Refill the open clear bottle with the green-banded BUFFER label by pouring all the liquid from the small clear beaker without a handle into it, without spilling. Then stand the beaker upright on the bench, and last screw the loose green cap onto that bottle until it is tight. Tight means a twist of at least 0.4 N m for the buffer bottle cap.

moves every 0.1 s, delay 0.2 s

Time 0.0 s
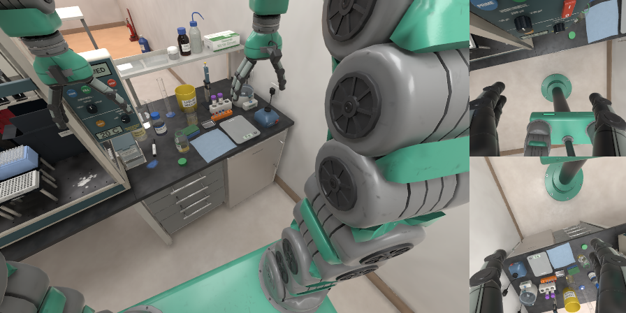C549 R516568375500600500405500468126t500425646i512574647m488574647e529495313 L412570348500600500595500532126t500575645i512426647m488426647e428498287

hold
R500501501502502501500t500506500i500494500m500494500
R499503502504505501500t500512500i500489500m500489500
R497508507507509503500i500489500m500489500
R493515514510512505500t500509499i500491499m500491499
R489521524513515509500t500505502i500496501m500496501
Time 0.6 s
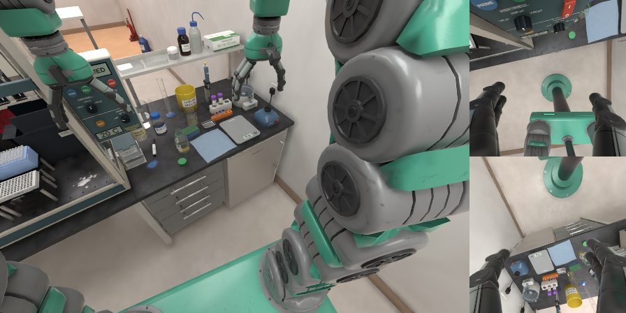C549 R516570376498600505403500475112t500435646i512564647m488564647e529495311 L412570348500600500595500532126t500575645i512426647m488426647e428498287

R486527532514517512500t500496500i500499500m500499500
R485531538513519515500t500499500i500499500m500499500
R483534540512519517500t500501498
R482535540510520519500t500503500i500499500m500499500
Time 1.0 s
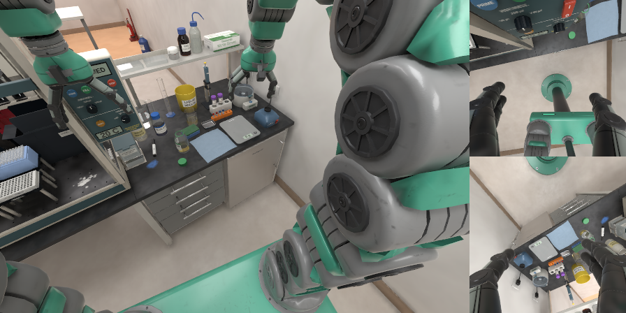C549 R510581389487596524401487497107t500436646i512560647m488560647e530499312 L412570348500600500595500532126t500575645i512426647m488426647e428498287

R482536540508521520500t500516501i500488501m500488501
R481535542507522521500t500501500i500501500m500501500
R481536541505522522500t500509501i500494501m500494501
R480536541504523522500t500494499i500505499m500505499
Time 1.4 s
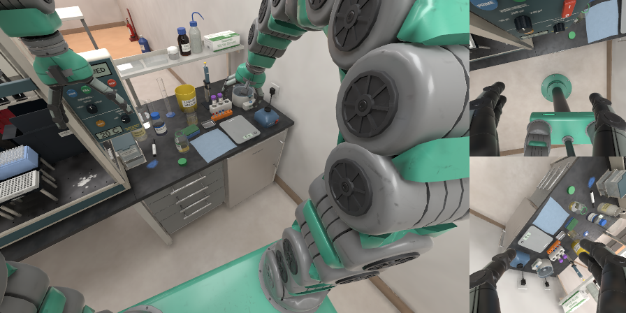C549 R502595406471587540411460523090t500446647i512553648m488553648e534508322 L412570348500600500595500532126t500575645i512426647m488426647e428498287

R479536540503524523500
R479537540502524524500
R479536540501524524500
R479535540500525525500
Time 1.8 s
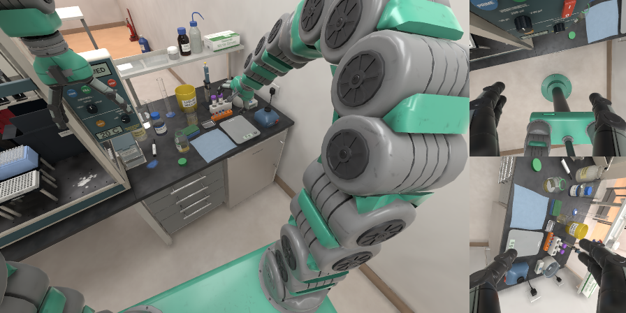C549 R494610423460575553440435546099t500441646i512558647m488558647e539520339 L412570348500600500595500532126t500575645i512426647m488426647e428498287

R479536538499525525500i500501500m500501500
R479536537499524525500
R478536535499523524500e513568535
R478536534499523525500e505572530
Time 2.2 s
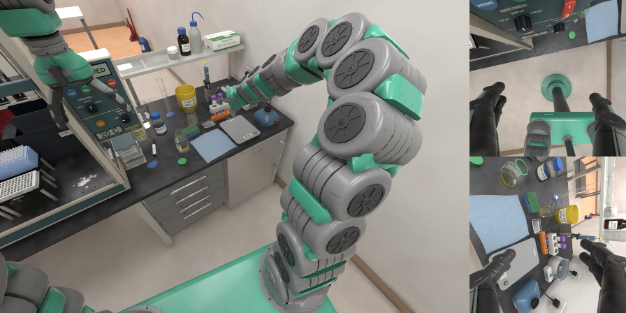C549 R485624440457561566484423561101t500440646i512559647m488559647e546541356 L412570348500600500595500532126t500575645i512426647m488426647e428498287

R477534534500522526500e496574524
R478535534500522525500e486571519
R480532530499520523500e475554516
R480530525499517522500e467539515
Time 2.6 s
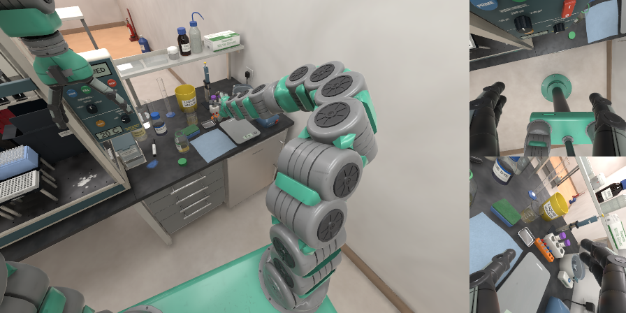C549 R476638455460548578531427561101t500440646i512559647m488559647e544569367 L412570348500600500595500532126t500575645i512426647m488426647e428498287

R481526525499514521500e464530515
R478526523498511522500e463528515
R479527523497508522500e463527514
R480525522496505521500e465523514
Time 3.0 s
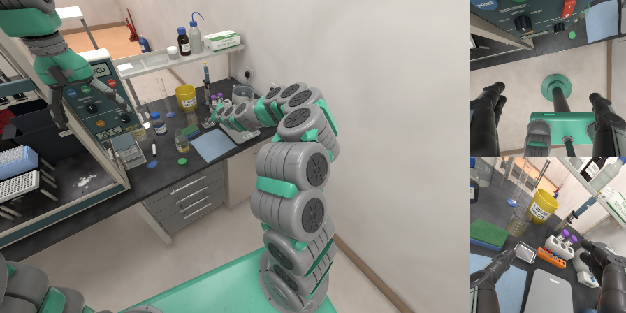C549 R468649465463539584562443554101t500440646i512559647m488559647e530582373 L412570348500600500595500532126t500575645i512426647m488426647e428498287

R480522518494501519500e471515517
R481519515493498517500e476507521
R482519513492497516500e479507523
R481519509490495516500
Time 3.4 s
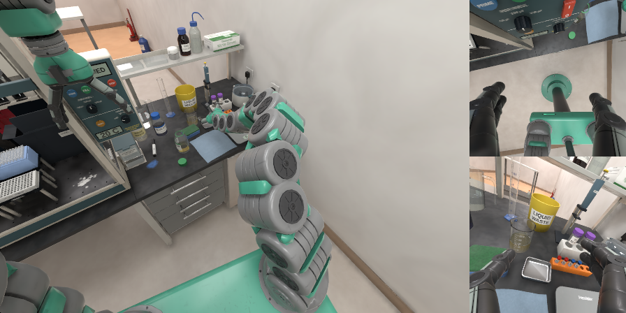C549 R459658473455534582576467556101t500440646i512559647m488559647e518589380 L412570348500600500595500532126t500575645i512426647m488426647e428498287

R478517504488494516500
R480515498489494514500
R484509495492496511500
R491504495495498506500
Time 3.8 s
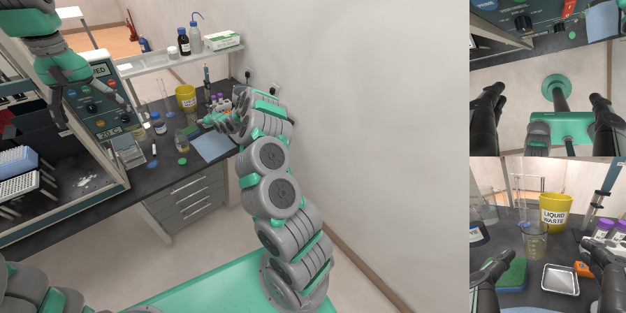C549 R450665474441535573576493565101t500440646i512559647m488559647e512592389 L412570348500600500595500532126t500575645i512426647m488426647e428498287

R496502498498499502500
R500500500
hold
hold
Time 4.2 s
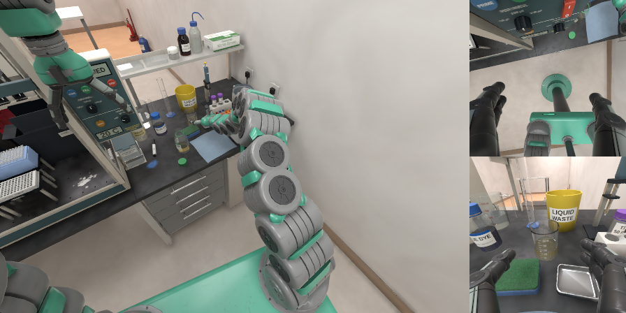C549 R448667473438534570575500566101t500440646i512559647m488559647e511593390 L412570348500600500595500532126t500575645i512426647m488426647e428498287

R499502501
R496504503
R492507505
R488510507t500501500i500499500m500499500
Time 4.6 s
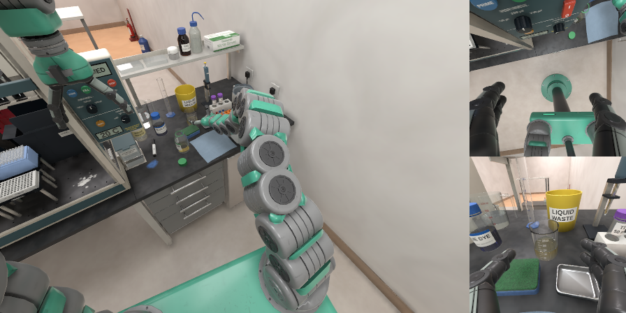C549 R447667474438534570575500566101t500440646i512559647m488559647e510594390 L412570348500600500595500532126t500575645i512426647m488426647e428498287

R485512511t500505500i500496500m500496500
R482513515500501500500
R482513519i500495500m500495500
R481513520t500502500i500495500m500495500
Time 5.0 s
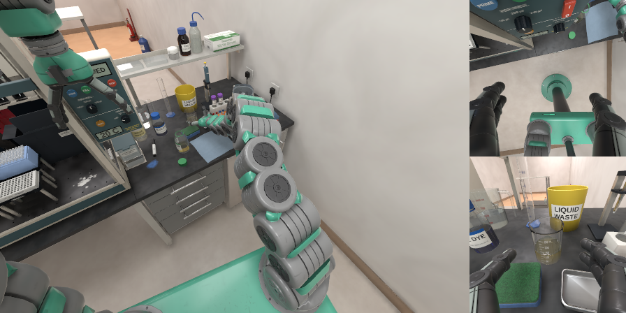C549 R441672478438535570575500566095t500444646i512556647m488556647e502599392 L412570348500600500595500532126t500575645i512426647m488426647e428498287

R483510519i500495500m500495500
R485508516t500502500i500495500m500495500
R489506512t500503500i500495500m500495500
R492502509t500503500i500495500m500495500
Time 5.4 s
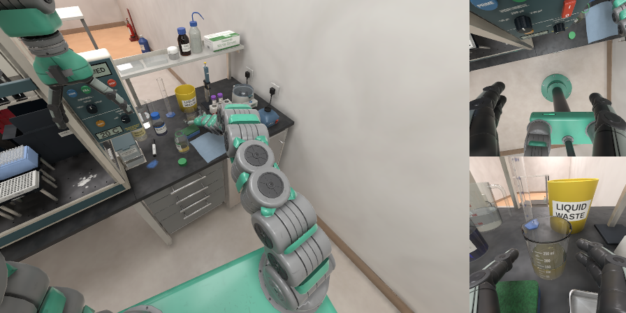C549 R434677486438535570575500566088t500446646i512551647m488551647e494607395 L412570348500600500595500532126t500575645i512426647m488426647e428498287

R497502505t500504500i500495500m500495500
R499503501500501500500i500495500m500495500
R500502500t500504500i500495500m500495500
Rt500504500i500495500m500495500
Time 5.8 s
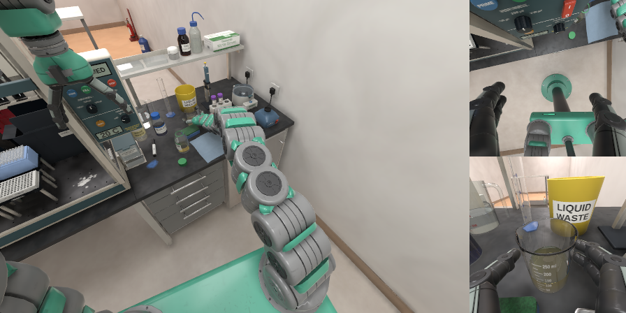C549 R432677488439534571576500565079t500450646i512545647m488545647e492610396 L412570348500600500595500532126t500575645i512426647m488426647e428498287

R500500500t500504500i500495500m500495500
Rt500504500i500495500m500495500
Rt500504500i500495500m500499500
Rt500504500i500495500m500501500
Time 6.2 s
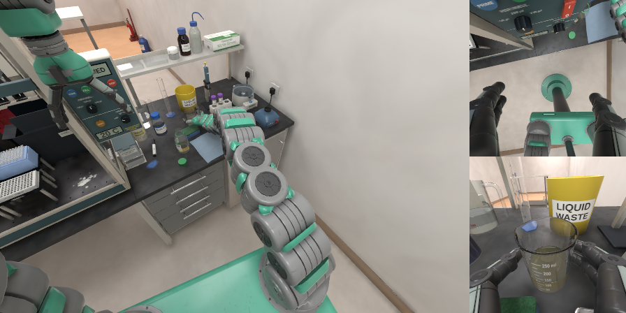C549 R432678488439534571576500565070t500454646i512540647m488541647e492610396 L412570348500600500595500532126t500575645i512426647m488426647e428498287

Rt500502500i500498500m500498500
Rt500514499i500489499m500488499
Rt500526495i500480496m500479496
Rt500532493i500475495m500475495
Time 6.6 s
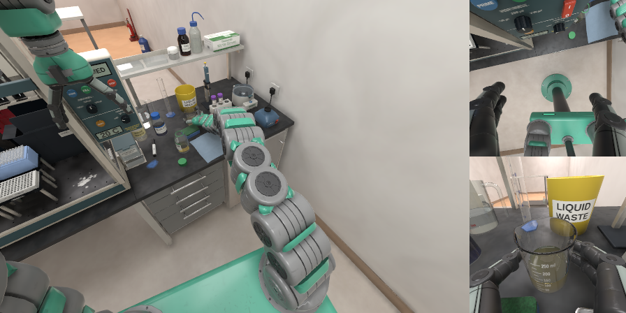C549 R432678488439534571576500565066t500456646i512539647m488540647e492610396 L412570348500600500595500532126t500575645i512426647m488426647e428498287

hold
Rt500533492i500474494m500474495
R500500500
hold
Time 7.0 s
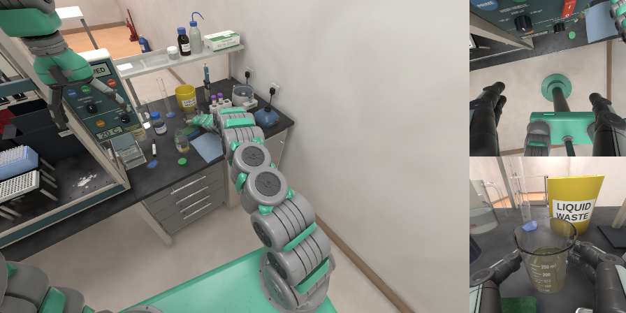C549 R432678488439534571576500565063t500457645i512537647m488538646e492610396 L412570348500600500595500532126t500575645i512426647m488426647e428498287

R500499500
R500494500
R501488500
R501481499
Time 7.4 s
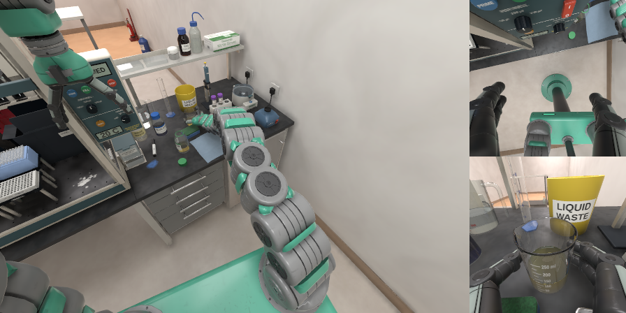C549 R432677488439535571576500565063t500458645i512537647m488538647e492609396 L412570348500600500595500532126t500575645i512426647m488426647e428498287

R502474498
R505466495
R509462491501499499500
R515463483503498496500
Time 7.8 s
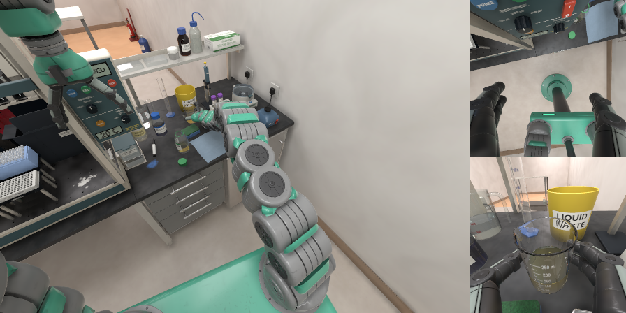C549 R433667487439535571576500565063t500458645i512537647m488538647e494600395 L412570348500600500595500532126t500575645i512426647m488426647e428498287

R519465476506497492500
R523470471508495489500e533464481
R525476466508494488500
R525483463509494487500
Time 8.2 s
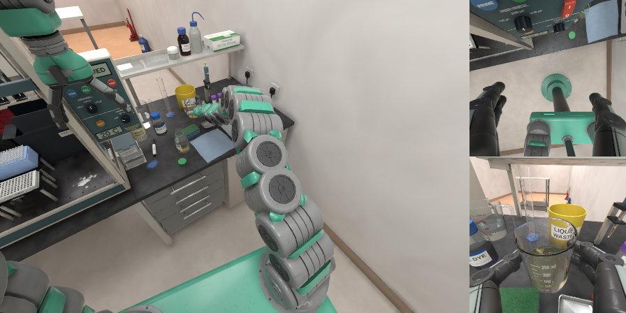C549 R441653478440535572573487567063t500458645i512537647m488538647e504584389 L412570348500600500595500532126t500575645i512426647m488426647e428498287

R522489460509494487500
R519494461508494489500
R514500464506495490500
R506504469505496493500
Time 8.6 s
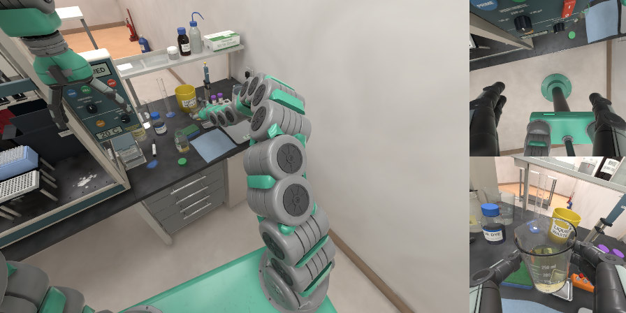C549 R450648462441537572564467570063t500458645i512537647m488538647e520576380 L412570348500600500595500532126t500575645i512426647m488426647e428498287

R501507475503497495500
R498508484
R496506491
R497503495500500499500
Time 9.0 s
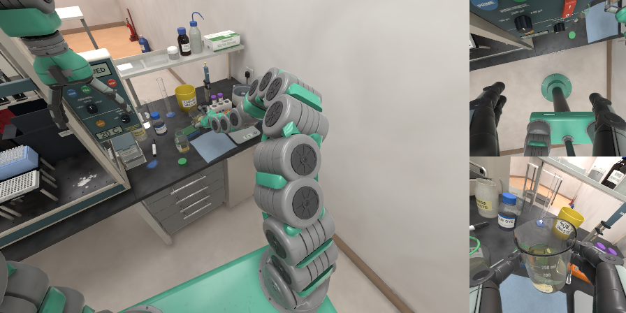C549 R451651452441538571558459570063t500458645i512537647m488538647e523574377 L412570348500600500595500532126t500575645i512426647m488426647e428498287

R499501498
hold
hold
R498499498503499497500
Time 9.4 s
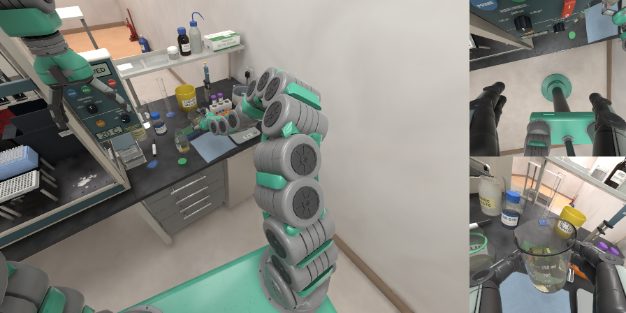C549 R451652450441538571558458570063t500458645i512537647m488538647e522574377 L412570348500600500595500532126t500575645i512426647m488426647e428498287

R495498496506499494500
R490498491509500490500
R486499488511501487500
R482500484513500485500
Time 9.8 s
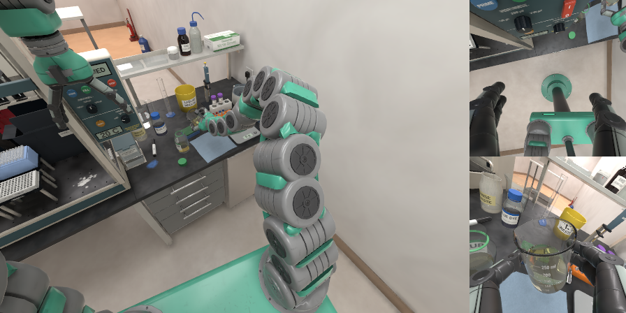C549 R449651449444538574554449567063t500458645i512537647m488538647e516572376 L412570348500600500595500532126t500575645i512426647m488426647e428498287

R482501483513500484500
R486499487512500485500
R491498492511501487500
R495498496508501491500
